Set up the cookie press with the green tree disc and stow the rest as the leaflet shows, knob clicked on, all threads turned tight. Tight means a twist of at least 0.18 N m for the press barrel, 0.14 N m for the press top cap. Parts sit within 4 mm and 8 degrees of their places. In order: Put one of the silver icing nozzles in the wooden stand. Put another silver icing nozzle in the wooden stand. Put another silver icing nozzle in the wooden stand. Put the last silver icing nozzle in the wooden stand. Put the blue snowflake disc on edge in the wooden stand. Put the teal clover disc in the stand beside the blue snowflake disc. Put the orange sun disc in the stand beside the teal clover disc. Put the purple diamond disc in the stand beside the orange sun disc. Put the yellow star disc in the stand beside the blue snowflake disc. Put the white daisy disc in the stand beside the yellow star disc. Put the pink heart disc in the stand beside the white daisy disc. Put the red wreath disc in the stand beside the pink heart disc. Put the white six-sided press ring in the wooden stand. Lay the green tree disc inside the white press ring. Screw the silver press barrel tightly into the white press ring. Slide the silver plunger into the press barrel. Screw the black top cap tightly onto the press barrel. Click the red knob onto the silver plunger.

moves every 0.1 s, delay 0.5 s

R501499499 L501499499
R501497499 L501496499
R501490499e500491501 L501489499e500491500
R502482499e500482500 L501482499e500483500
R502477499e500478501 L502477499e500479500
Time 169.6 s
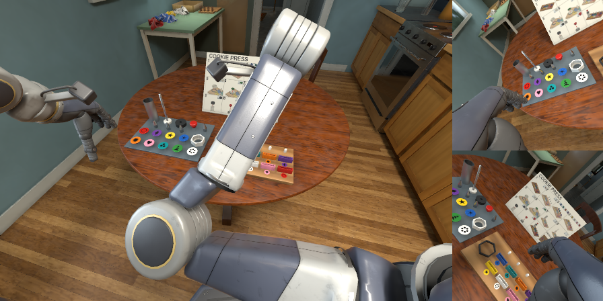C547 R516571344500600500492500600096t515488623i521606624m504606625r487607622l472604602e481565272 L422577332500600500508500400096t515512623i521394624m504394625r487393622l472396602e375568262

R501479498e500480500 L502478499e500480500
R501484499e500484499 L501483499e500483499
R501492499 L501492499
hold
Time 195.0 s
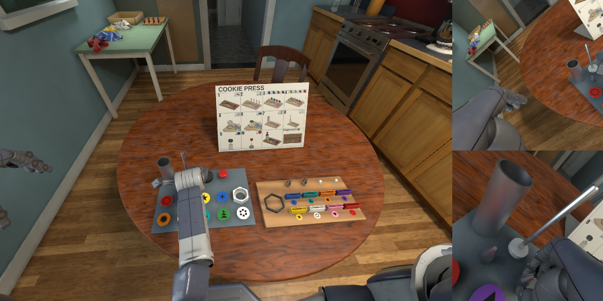C547 R469653346500600500492500600005t515532624i516561625m506544571r490540563l479539557e486598243 L402577295500600500508500400096t515512623i521394624m504394625r487393622l472396602e376580222

R561489502e502504513
R561492501m500500497l500501498e503506518
R561494501t500508498r499501499e505507523
R561496502e507508528
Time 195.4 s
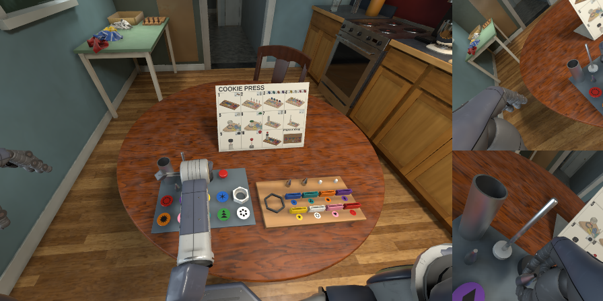C547 R479641346500600500492500600005t515532624i516561625m506544567r490540559l479540554e484594243 L402577295500600500508500400096t515512623i521394624m504394625r487393622l472396602e376580222

R562496502e509508533
R562497502m500501499r500502499l500501500e512508537
R561499502e516508540
R561500502e520507543
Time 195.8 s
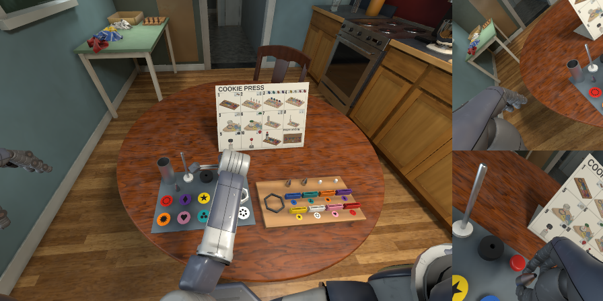C547 R505636347500600500492500600005t515532624i516561625m506544564r490541557l478541552e486597250 L402577295500600500508500400096t515512623i521394624m504394625r487393622l472396602e376580222

R562500501e524506544
R561501501e529505544
R561503502e534504543
R561504502e538503541
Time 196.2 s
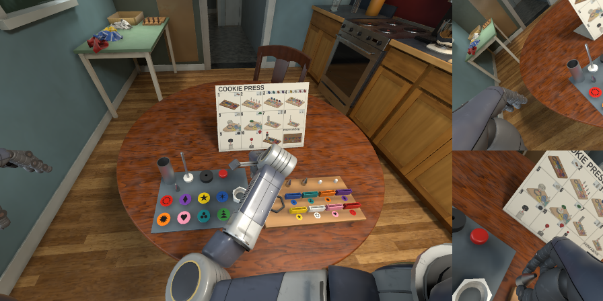C547 R531635348500600500492500600006t515532624i516561625m507545563r490543556l478542551e491601266 L402577295500600500508500400096t515512623i521394624m504394625r487393622l472396602e376580222

R561506501e541502538
R560508501e544501533
R555511501e542501526
R546514501e536502518
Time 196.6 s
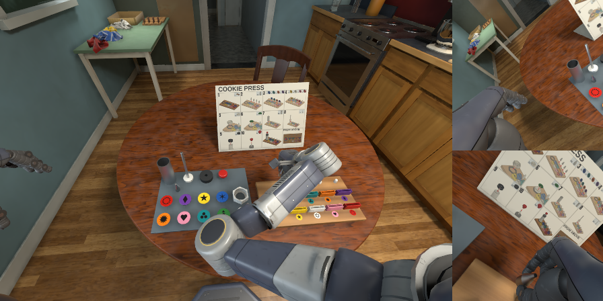C547 R558636349500600500492500600006t515532624i516561625m507545563r490543556l478542551e504603286 L402577295500600500508500400096t515512623i521394624m504394625r487393622l472396602e376580221

R529516500e523503508
R513515500
R504509499
hold
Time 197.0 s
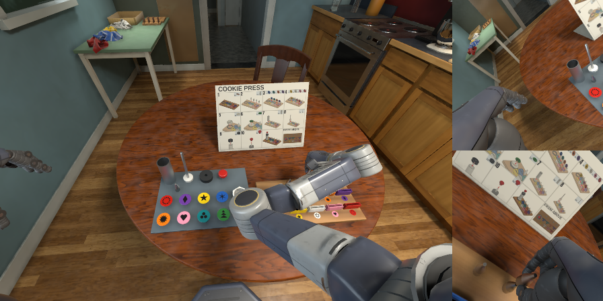C547 R584639350500600500492500600006t515532624i516561625m507545563r490543556l478542551e522604300 L401577295500600500508500400096t515512623i521394624m504394625r487393622l472396602e376580221

hold
hold
R501504500
R501509500501500500500
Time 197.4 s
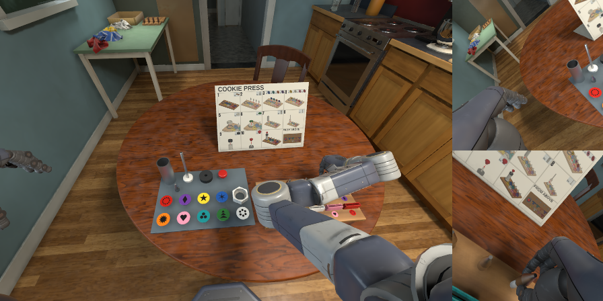C547 R594646350500600500492500600006t515532624i516561625m507545563r490543556l478542551e529605302 L401577295500600500508500400096t515512623i521394624m504394625r487393622l472396602e375580221

R500510499
R500509499
R500508499
R500506499
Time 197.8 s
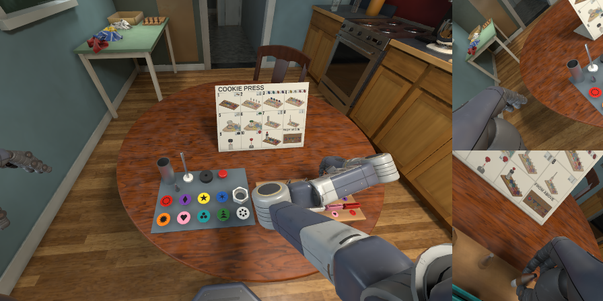C547 R594646350500600500492500600006t515532624i516561625m507545563r490543556l478542551e529605302 L401577295500600500508500400096t515512623i521394624m504394625r487393622l472396602e376580221

hold
R501500500
hold
Rt502508498
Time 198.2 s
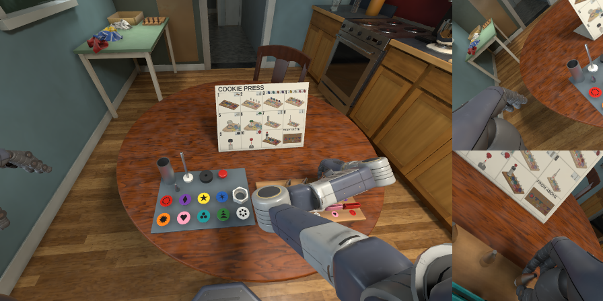C547 R594650350500600501492499600006t515532624i516561625m507545563r490543556l478542551e529607300 L401577295500600500508500400096t515512623i521394624m504394625r487393622l472396602e376580221

Rt502506499i501494498
Rt500502500i500498500
Rt499499500i500501500
Rt499498500i500502500
Rt500497500i500503500
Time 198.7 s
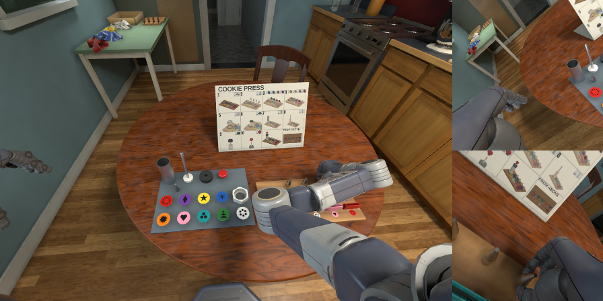C547 R594651350500600501492499600006t515532624i516561625m507545563r490543556l478542551e529607300 L401577295500600500508500400096t515512623i521394624m504394625r487393622l472396602e376580221

Rt500496500i500504500
Rt500493500i499508500m500499505r500498503l501498503
Rm500499504r500496505l500499503
Rm500498507r500499505l500498505
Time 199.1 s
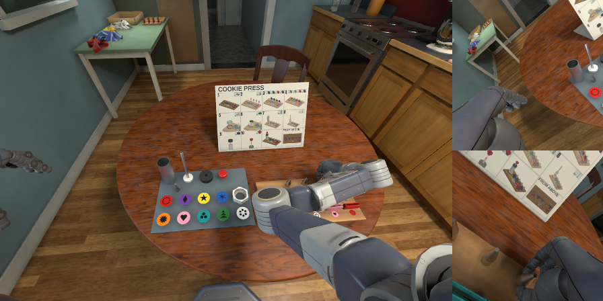C547 R594651351500600501492499600008t515531624i516562626m507545563r490543556l478542551e529607300 L401577295500600500508500400096t515512623i521394624m504394625r487393622l472396602e376580221

Rm500499506r500500503l500499503
Rm500499504r500500502
Rm500500502r500500502l501500502
R500498499m500500502r500500502
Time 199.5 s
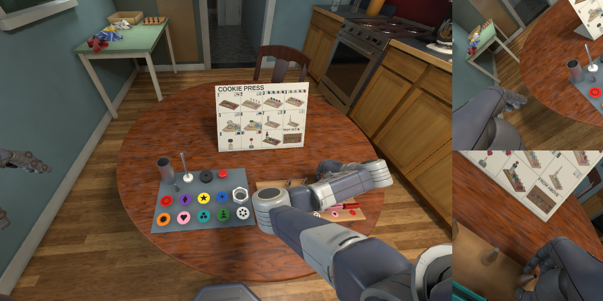C547 R594651351500600501492499600017t514525624i515569626m507545565r490542558l478541553e529607300 L401577295500600500508500400096t515512623i521394624m504394625r487393622l472396602e376580221

R500490499r500500502
R501478499m500501502r500500502l500500502e500491508
R501462499r500500502e501484514
R500449499e503480516
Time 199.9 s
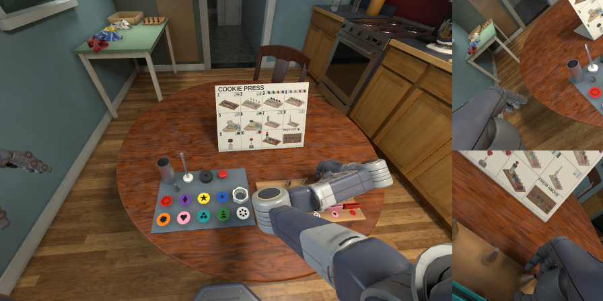C547 R594651351500600501492499600019t514523624i515571626m507543571r490541562l478540556e529607300 L401577295500600500508500400096t515512623i521394624m504394625r487393622l472396602e376580221

R500442499e505476518
R498440499500500501500e505474518
R484446498e493477511
R467455497500501502500e478482501
